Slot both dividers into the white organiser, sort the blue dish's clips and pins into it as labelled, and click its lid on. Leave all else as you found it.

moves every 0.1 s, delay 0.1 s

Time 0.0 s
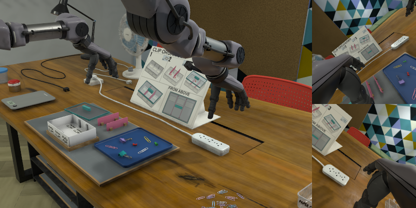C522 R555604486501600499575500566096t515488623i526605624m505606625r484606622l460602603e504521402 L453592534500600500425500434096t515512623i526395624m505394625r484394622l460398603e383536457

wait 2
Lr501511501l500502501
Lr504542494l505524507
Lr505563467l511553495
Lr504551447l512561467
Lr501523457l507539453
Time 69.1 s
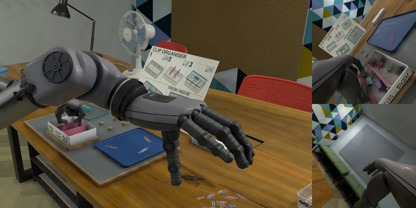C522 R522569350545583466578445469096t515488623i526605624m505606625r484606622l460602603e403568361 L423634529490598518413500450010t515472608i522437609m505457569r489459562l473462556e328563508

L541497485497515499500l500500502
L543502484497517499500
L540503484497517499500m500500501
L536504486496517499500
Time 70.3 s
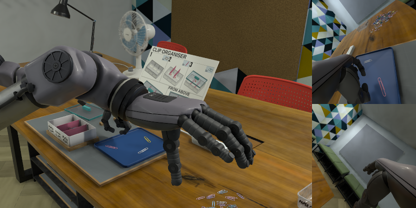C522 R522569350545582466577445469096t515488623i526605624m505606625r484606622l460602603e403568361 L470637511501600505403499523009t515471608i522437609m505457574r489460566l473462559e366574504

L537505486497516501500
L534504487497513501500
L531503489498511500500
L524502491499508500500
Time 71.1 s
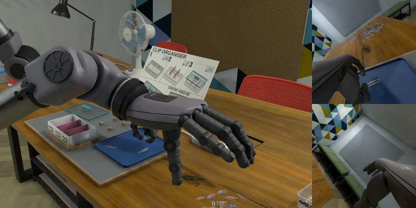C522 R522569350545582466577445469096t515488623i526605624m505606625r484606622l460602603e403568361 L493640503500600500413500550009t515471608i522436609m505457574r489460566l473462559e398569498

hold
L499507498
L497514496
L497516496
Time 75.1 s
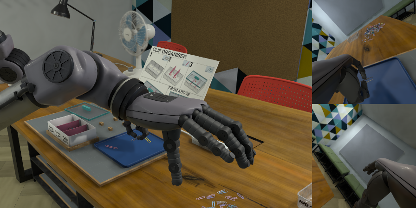C522 R522569350545583466578445469096t515488623i526605624m505606625r484606622l460602603e403568361 L485637505502600500410502544000t515465609i521446610m505456563r488458557l472460551e389572500

L457491522500484496500
L458492521500483496500
L459493520500482496500
L462494519501483495500
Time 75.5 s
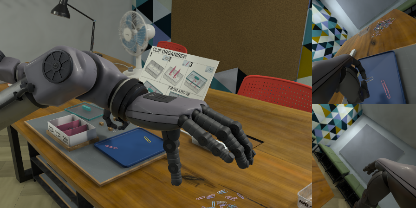C522 R522569350545583466578445469096t515488623i526605624m505606625r484606622l460602603e403568361 L467633514507600502402506521000t515465609i521446610m505456563r488458557l472460551e364572510

L462495519502482495500
L464496518502482496500
L464497518502483496500
L463497519502483496500
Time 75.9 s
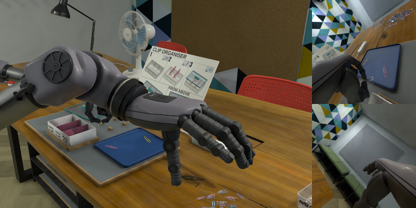C522 R522569349545583466578445469096t515488623i526605624m505606625r484606622l460602603e403568361 L451631522512599507401513494000t515465609i521446610m505456563r488458557l472460551e345567514

L462498519502482496500
L460498520503482496500
L458499521503483496500
L456501522503483497500
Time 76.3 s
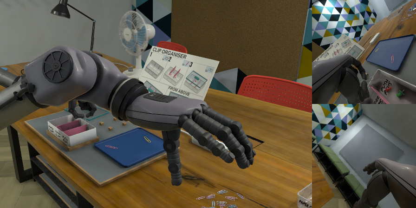C522 R522569349545583466578445469096t515488623i526605624m505606625r484606622l460602603e403568361 L434629531515598514407519470000t515465609i521446610m505456563r488458557l472460551e330559519

L457503522503485498500
L463509519503488498500
L471515516502491498500
L484521508
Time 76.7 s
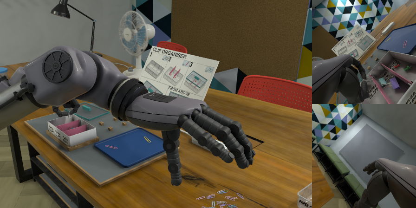C522 R522569350545583466578445469096t515488623i526605624m505606625r484606622l460602603e403568361 L417632540516597521416524452000t515465609i521446610m505456563r488458557l472460551e321549523

L495523502
L500520500
L500515500
L500508501500500501500
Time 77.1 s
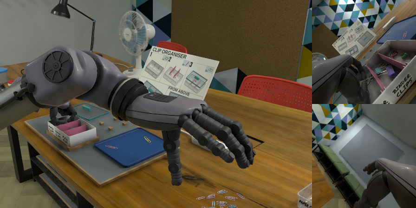C522 R522569349545582466578445469096t515488623i526605624m505606625r484606622l460602603e403568361 L415640541516596521417524450000t515465609i521446610m505456563r488458557l472460551e321552520

hold
hold
hold
Lt501496498i500503498
L500501500t500499500i500501500
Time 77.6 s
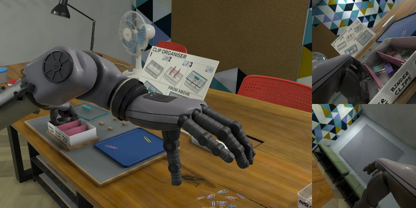C522 R522569350545583466578445469096t515488623i526605624m505606625r484606622l460602603e403568361 L415642542515597521417524450000t515465609i521446610m505456563r488458557l472460551e322553519

Lt500501500i500499500
L500499499
L500498500t500502500i500498500
L500497500t500504500i501494500m500501504r500501503l500501503
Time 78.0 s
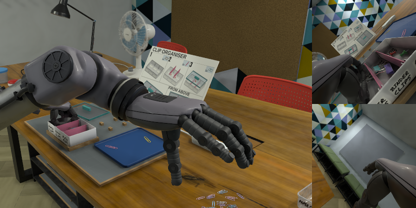C522 R522569350545583466578445469096t515488623i526605624m505606625r484606622l460602603e403568361 L415642541515597521417524450000t515465609i522445610m505456563r488458557l472460551e322554518

L500491500t500507500i501492500m500500506r500501505l500501504
L501483499t500504500m500500506r500501505l500501505
L505475497500497500500m500500506r500501506l500501505
L512473493499494500500m500500505l500501504
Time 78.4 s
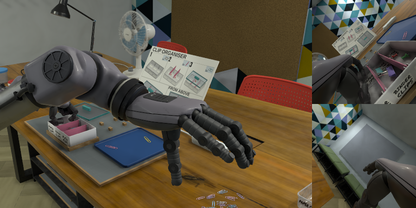C522 R522569350545583466578445469096t515488623i526605624m505606625r484606622l460602603e403568361 L415638541515597521417524450010t515471609i522438610m505456568r489459561l473461555e321551520

L522482484498489501500r500501503l500501503
L529494478497485502500m500500502r500500502
L531501476496484502500r500500501
L529502479496483502500
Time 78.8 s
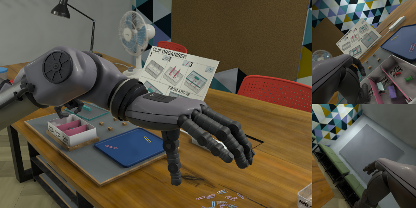C522 R522569350545582466578445469096t515488623i526605624m505606625r484606622l460602603e403568361 L423630535510597520425521437010t515471609i522437610m505456573r489460565l473463559e324558513

L526503482496483502500
L525504482495483502500
L524505482495483501500
L524505483496484501500
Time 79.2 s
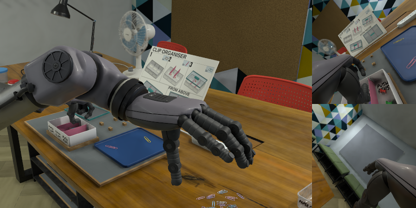C522 R522569350545582466577445469096t515488623i526605624m505606625r484606622l460602603e403568361 L435632526503599514443514419010t515471609i522437610m505456574r489460566l473463559e338572495

L524506483496484501500
L524507482495483500500
L525508481495483500500
L526508481496483500500
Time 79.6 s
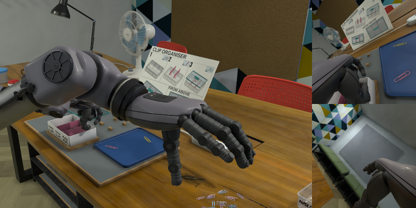C522 R522569350545582466577445469096t515488623i526605624m505606625r484606622l460602603e403568361 L445635518500600507466507406010t515471609i522437610m505456574r489460566l473463559e355578484

L525508482497486499500
L523509483497488499500
L519508486497491499500
L515506489498494500500
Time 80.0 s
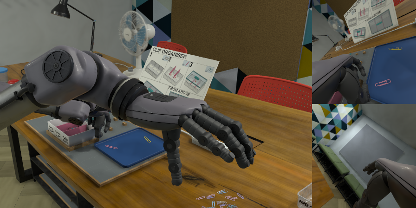C522 R522569350545582466577445469096t515488623i526605624m505606625r484606622l460602603e403568361 L455638511500600502485502401010t515471609i522437610m505456574r489460566l473463559e372579475

L508504494499497500500
hold
hold
hold
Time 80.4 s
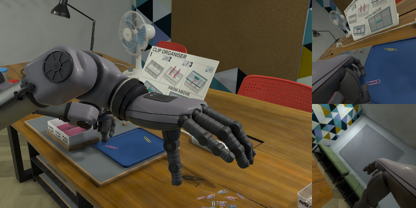C522 R522569350545582466578445469096t515488623i526605624m505606625r484606622l460602603e403568361 L460640507500600500493500400010t515471609i522437610m505456574r489460566l473463559e378578473

L502507500500499500500
L505514500
L504516500500499500500
L502515500
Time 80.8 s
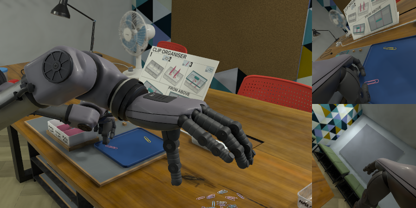C522 R522569350545582466578445469096t515488623i526605624m505606625r484606622l460602603e403568361 L461643507500600500494500400010t515471609i522437610m505456574r489460566l473463559e380578473

L501513500
L500509500
L500504500
hold
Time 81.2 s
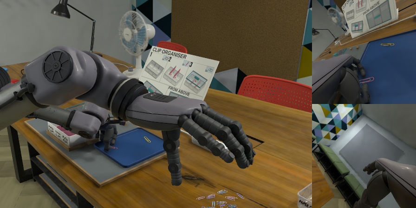C522 R522569350545582466578445469096t515488623i526605624m505606625r484606622l460602603e403568361 L462649507500600500495500400010t515471609i522437610m505456574r489460566l473463559e382578473

hold
Lt500497500i500503500
Lt500495500i499505500
hold
Li499505500
Lt500498500i499505500
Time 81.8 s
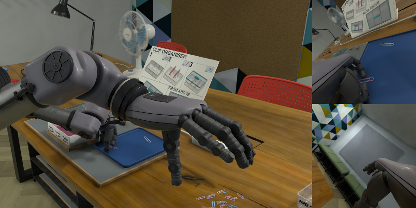C522 R522569350545583466578445469096t515488623i526605624m505606625r484606622l460602603e403568361 L462649507500600500495500400004t515467608i522441609m505456574r489460566l473463559e382578473

Lt500498500i499505500
Lt500497500i500505500
Lt500501500i500501500
Lt501498499i500502499
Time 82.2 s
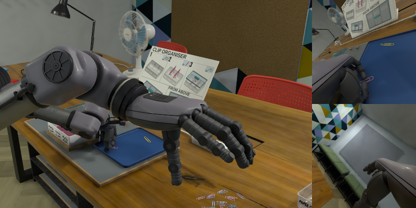C522 R522569350545583466578445469096t515488623i526605624m505606625r484606622l460602603e403568361 L462649507500600500495500400000t515465609i521446610m505456574r489460566l473463559e382578473

Lt501495498i500504497m500500497r500500497l500500498
Lt501494497i500506496
Lm500500497r500500497l500500497
L500499500t501492497i499507496m500500497r500500497
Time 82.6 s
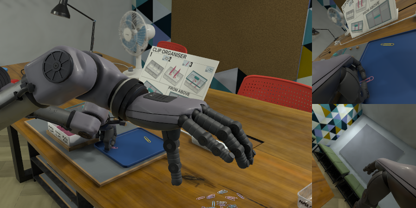C522 R522569350545583466578445469096t515488623i526605624m505606625r484606622l460602603e403568361 L462649507500600500495500400000t515465608i521446610m505456572r489460564l473463558e382578473

L500495500m500500497l500500498
L500492500m500500497r500500497l500500498
L500491500
L500490500m500500497r500499497l500499498
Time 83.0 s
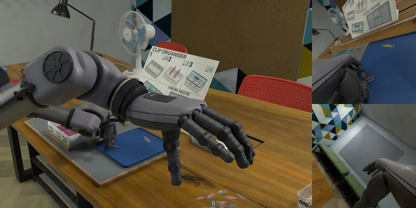C522 R522569350545583466578445469096t515488623i526605624m505606625r484606622l460602603e403568361 L462647507500600500495500400000t515465609i521446610m505456568r489460560l473463555e381578473

L500489500
L500491500m500500497r500499498l500499498
hold
Lm500499498r500499498l500499498
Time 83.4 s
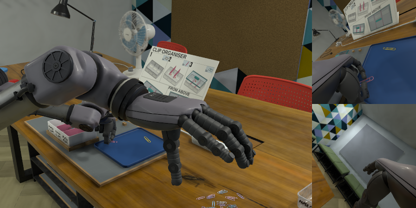C522 R522569350545583466578445469096t515488623i526605624m505606625r484606622l460602603e403568361 L461643507500600500495500400000t515465609i521446610m505456565r488459558l473462553e380578473

hold
hold
L496492503501502500500
L491484507501505500500
L481482514503509501500
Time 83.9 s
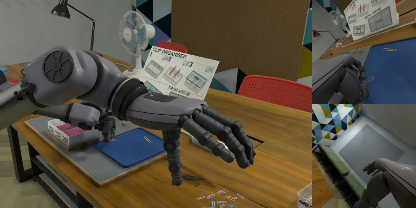C522 R522569349545582466578445469096t515488623i526605624m505606625r484606622l460602603e403568361 L461640508500600501492501400000t515465609i521446610m505455563r488458556l472461551e379578473

L473484519504514501500
L470488521504517501500
L470491522505518501500
L472493520505518500500
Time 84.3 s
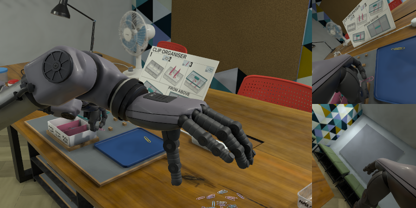C522 R522569350545583466578445469096t515488623i526605624m505606625r484606622l460602603e403568361 L449634516499600506471506404000t515465609i521446610m505455563r488458556l472461551e363579480

L472493519505518500500
L473494519505518500500
L474495519505518499500
L473496520505518498500
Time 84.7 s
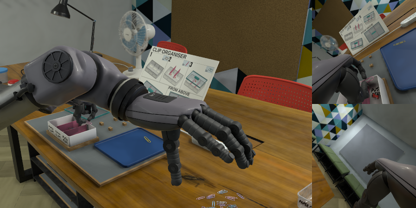C522 R522569350545583466578445469096t515488623i526605624m505606625r484606622l460602603e403568361 L437631525502599514446513417000t515465609i521446610m505455563r488458556l472461551e344575491

L471497520505518498500
L469498522505519498500
L468499523504518498500
L468505523504516498500
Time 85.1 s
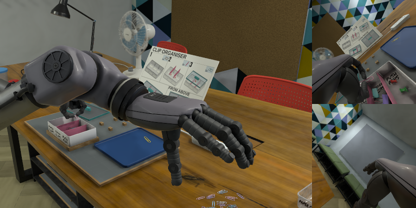C522 R522569349545583466578445469096t515488623i526605624m505606625r484606622l460602603e403568361 L426630533509598520428520434000t515465609i521446610m505455563r488458556l472461551e326562508

L471512521503514498500
L481521512501508499500
L493526504
L501523498
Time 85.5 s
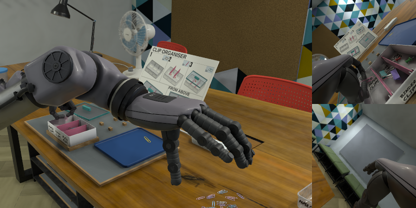C522 R522569350545583466578445469096t515488623i526605624m505606625r484606622l460602603e403568361 L414636542515596522417524450000t515465609i521446610m505455563r488458556l472461551e320549522

L501516499
L500508501
hold
L500500500
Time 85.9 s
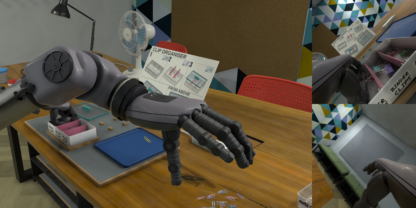C522 R522569350545583466578445469096t515488623i526605624m505606625r484606622l460602603e403568361 L415642541515596522417524450000t515465609i521446610m505455563r488458556l472461551e322554518

hold
Lt501494497i499505497r500499500l500499500
L500501500t500498499i500502499
Lt500501500i500499500r500501500l500501500
Lr500501500l500501500
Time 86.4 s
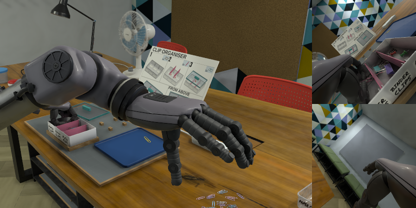C522 R522569350545583466578445469096t515488623i526605624m505606625r484606622l460602603e403568361 L415642541515597522417524450000t515465609i521446610m505455563r488457556l472460551e322554518

L500499500t500502500i500498500
Lt500503500i500495500m500501503r500501503l500501502
L500497501t500506500i501492500m500501507r500501505l500501505
L500490500i501492500m500502507r500501508
